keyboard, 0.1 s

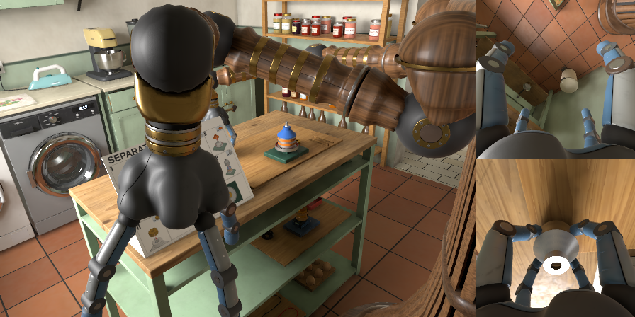R -129 612 1346, 1 100 0, -14 0 -99, 82, tips 0 -50 178, 51 0 179, 0 52 178, -51 0 179. L -107 335 359, -14 99 0, 69 10 72, 195, tips 0 110 179, 110 0 179, 0 -110 179, -110 0 179. Base. Camera 1491, -3 44 90, 100 6 0

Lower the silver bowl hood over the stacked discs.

R> d11 r16 x15
